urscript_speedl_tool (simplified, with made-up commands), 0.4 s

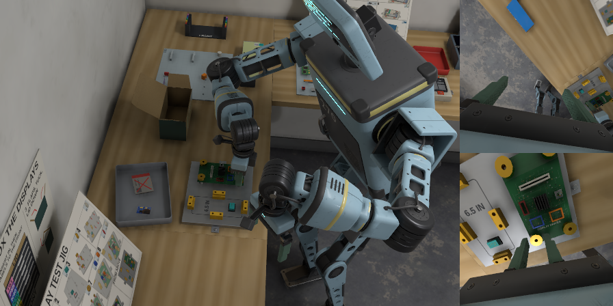R 98 1379 1256, 0 100 0, 21 0 98, 31. L 144 1124 831, 0 100 0, -53 0 85, 110. Base. Camera 1430, 3 71 70, 100 -5 0

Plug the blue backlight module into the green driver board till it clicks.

right: speedl(in_tool([0.001, 0.000, -0.155, 0.00, 0.00, 0.19]), a=5)
right: rq_move(197)
left: speedl(in_tool([0.000, 0.000, 0.000, 0.00, 0.00, 0.00]), a=5)
left: rq_move(0)
set_base([0.000, 0.000, 0.000])
